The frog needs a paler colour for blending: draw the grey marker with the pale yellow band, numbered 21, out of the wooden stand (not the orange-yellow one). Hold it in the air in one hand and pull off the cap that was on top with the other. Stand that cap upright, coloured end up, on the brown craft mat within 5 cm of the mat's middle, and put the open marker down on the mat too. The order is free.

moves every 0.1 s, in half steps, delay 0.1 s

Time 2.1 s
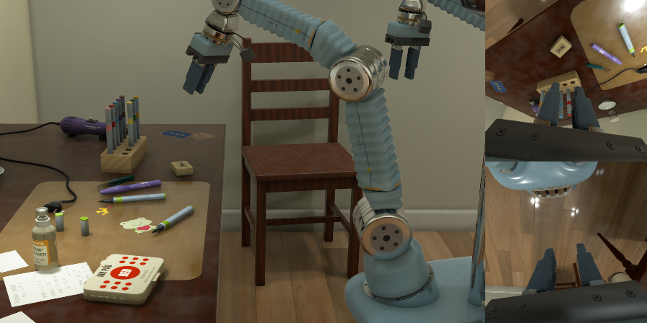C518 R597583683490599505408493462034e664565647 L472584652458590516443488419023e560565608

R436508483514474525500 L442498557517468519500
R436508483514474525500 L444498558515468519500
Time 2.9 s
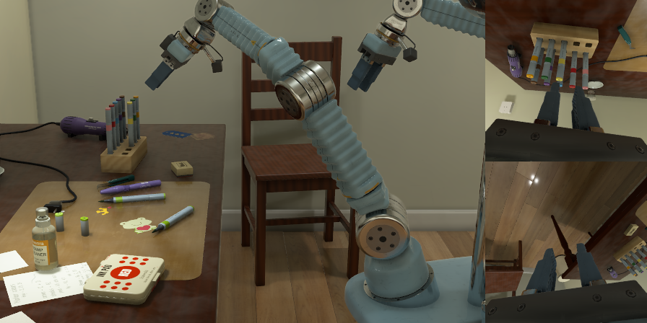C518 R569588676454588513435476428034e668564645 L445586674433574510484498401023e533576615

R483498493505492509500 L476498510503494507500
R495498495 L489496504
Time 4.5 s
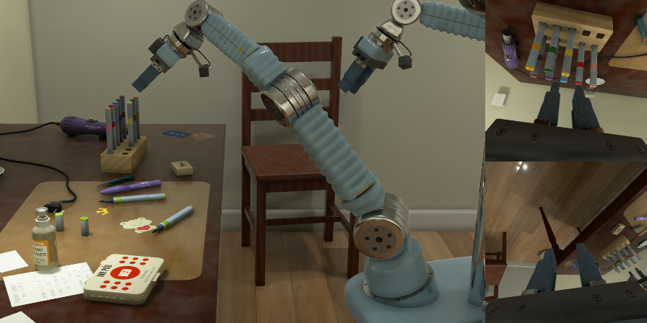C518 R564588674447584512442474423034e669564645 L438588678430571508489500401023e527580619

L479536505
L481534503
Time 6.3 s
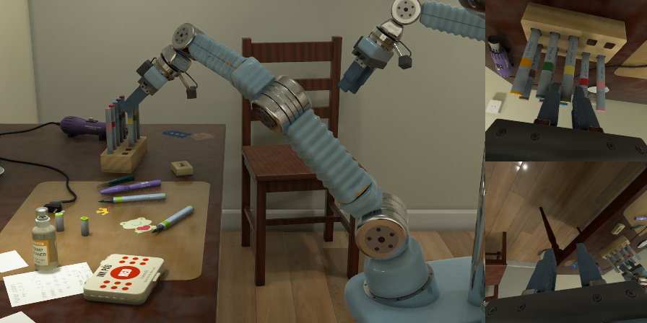C518 R564588674447584512442474423034e669564645 L430601679430571508489500401023e523584618

hold
hold
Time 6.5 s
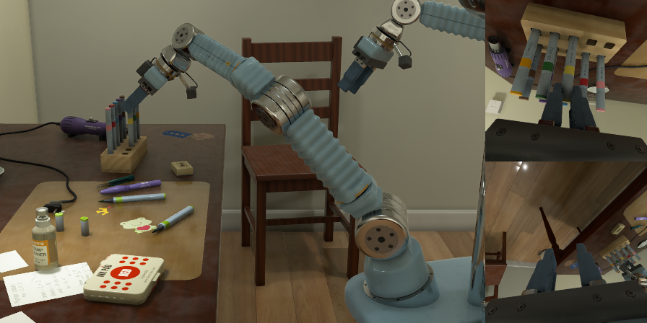C518 R564588674447584512442474423034e669564645 L430601679430571508489500401015e523584618

R496498497502496502500 L502492498
R487500494503494505500 L502486498
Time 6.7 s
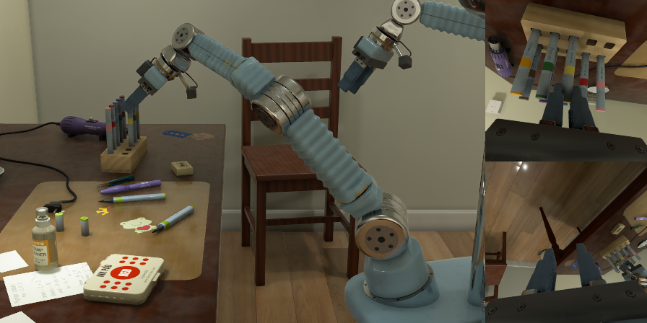C518 R564588674447584512442474423034e669564645 L430601679430571508489500401015e523584618

R471502489505490509500 L502474498
R452504484508484515500 L502460498
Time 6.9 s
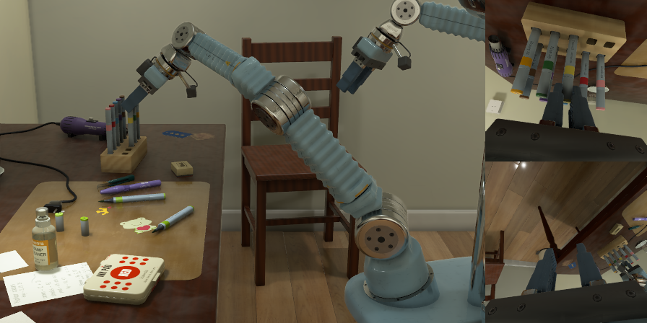C518 R563589674445583512444474421034e668564645 L430600679430571508489500401015e523584619

R437508479511478520500 L504452499
R427508478512476522500e474502496 L507448493
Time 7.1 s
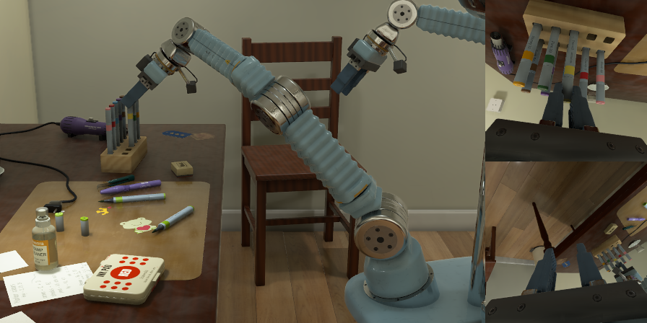C518 R558589672440580511450473418034e667564645 L430597679430571508489500401015e522585620

R421508475514474525500 L515450482502502498500
R421508473514474525500 L526460468505502497500
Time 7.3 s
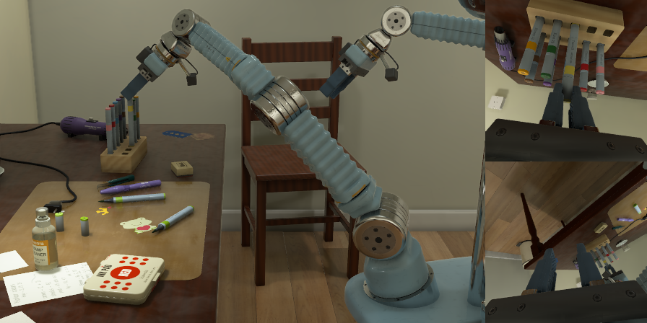C518 R550591670434574509459474413034e664564645 L431592679430571508489500401015e522585623

R421508473514474525500 L536470453505504493500
R423508473514474525500 L546480443508506489500
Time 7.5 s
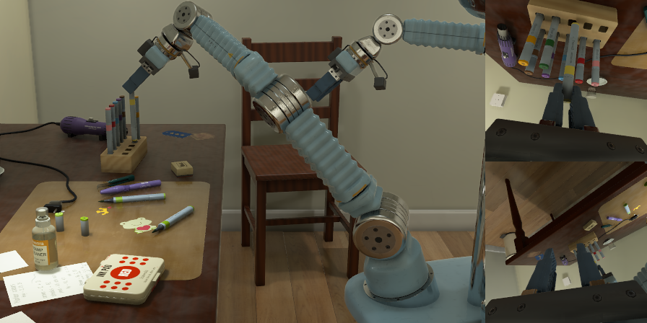C518 R541592667427568506470475408034e661565645 L433588676431571510488502401015e524583620

R423508473512474526500 L551490440511510486500
R423508473512474526500 L554496442513512482500
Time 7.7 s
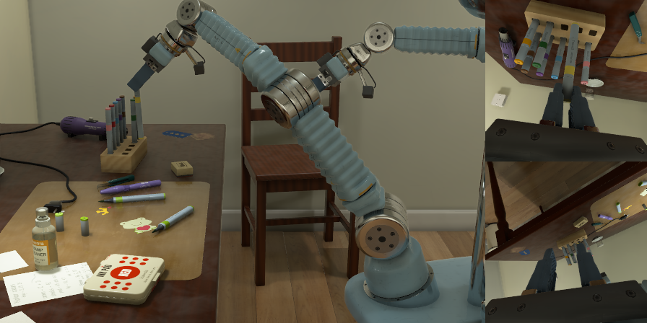C518 R532593665421561502481478404034e657566647 L437586670434574513486505401015e529579614

R423508475514474525500 L553502448518514477500
R423508473514472525500 L551506452521518473500
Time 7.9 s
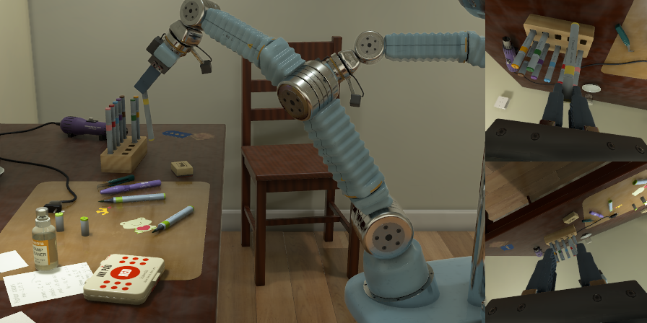C518 R524595662416554496492481402034e652567649 L443586664439577519482510402015e538573610

R423506473514472527500 L551506452523518473500
R425506473514474527500 L551504452523518473500
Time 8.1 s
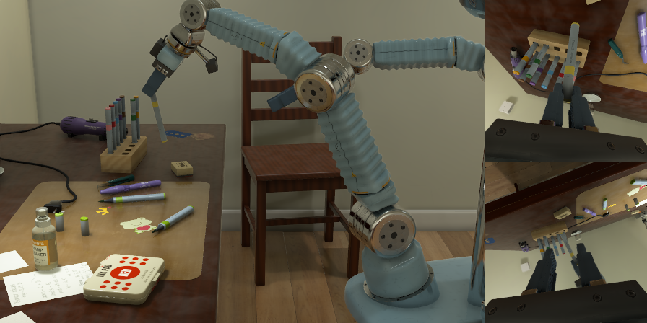C518 R516596659412547491503486401034e647570653 L448587659447580529477519405015e546570610

R426508471514474525500 L553504450523520471500
R424508471512474524500 L551504450523520471500
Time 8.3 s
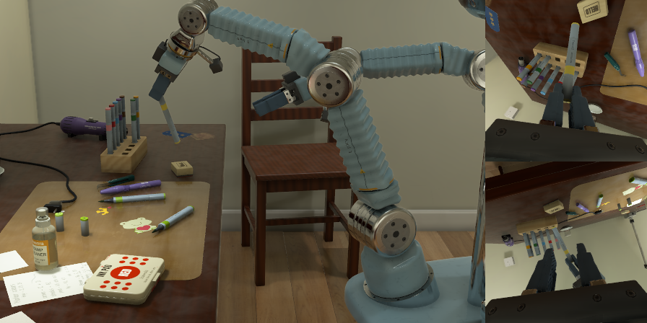C518 R507597656410540484513492401034e641574659 L453588654457581538474529408015e550568610

R427506474512474524500 L549504451523520473500
R435504475512476524500 L546504455521518473500
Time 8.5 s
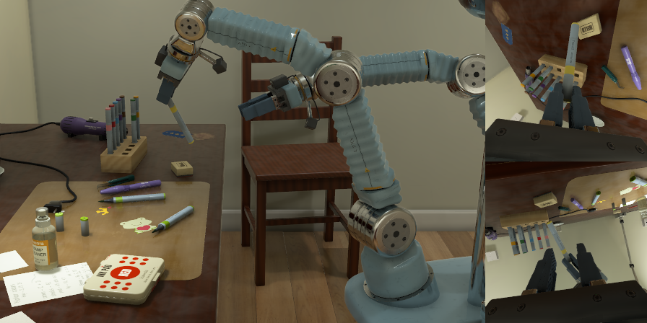C518 R499598653409534477523498403034e633579664 L458588649468582548471540413015e552568610

R449502479509480520500 L538502464516516478500
R464502486506486513500 L529500474511512486500
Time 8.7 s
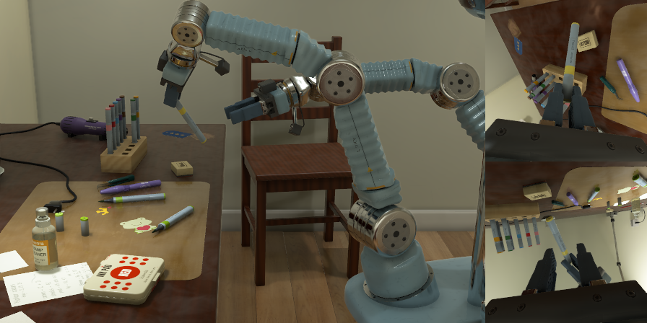C518 R492599651408527471532504405034e626586669 L463589645478580556469549418015e551568609

R481498493503492509500 L519498485506506491500
hold
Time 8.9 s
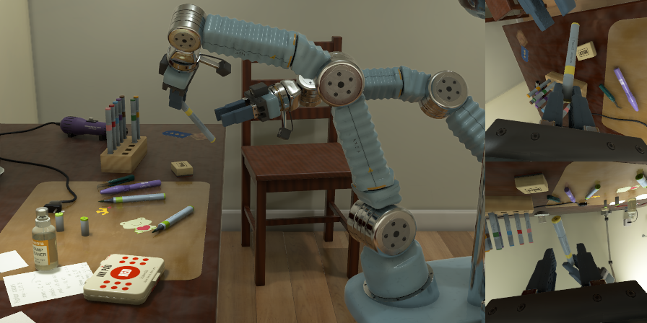C518 R488600649409524466536508407034e621591671 L466589642485578560469554422015e551568608

hold
R502498498
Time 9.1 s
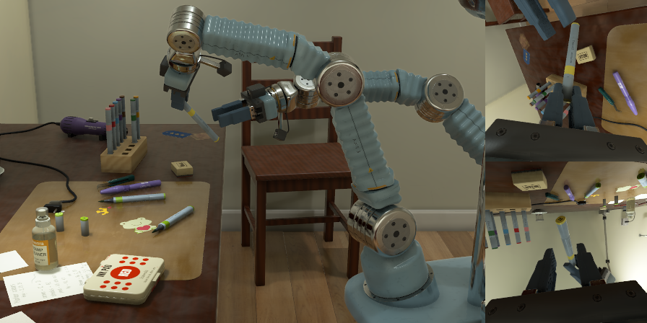C518 R487600649409522465538509408034e620592671 L467589641487578561469555423015e550568608

hold
hold
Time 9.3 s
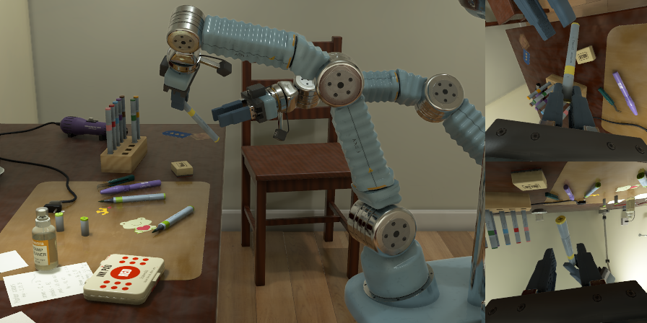C518 R487600649409522465538509408034e620592672 L467589641487578561469555423015e550568607

R498498498
R491502494
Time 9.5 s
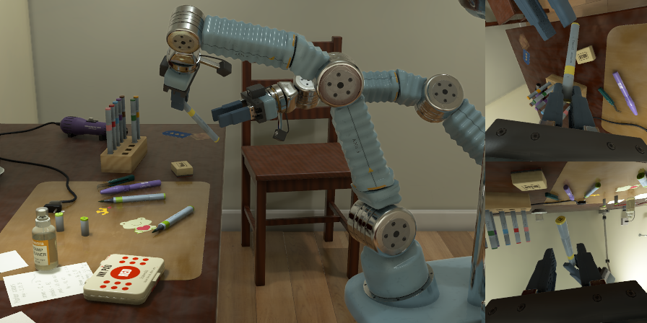C518 R486600649409522465538509408034e620593672 L467589641487578561469555423015e550568607

R482506489
R476508486
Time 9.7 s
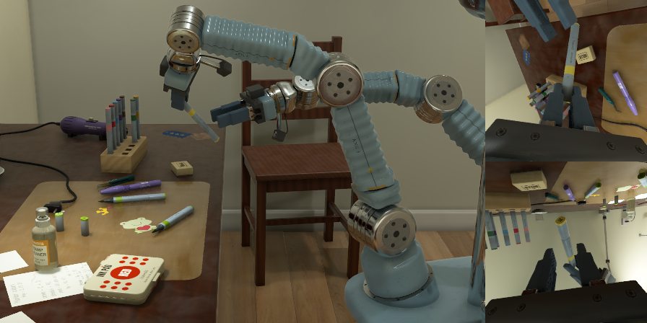C518 R485601648409522465538509408034e619593671 L467589641487578561469555423015e550568607

R472510485502500500500
R472510487
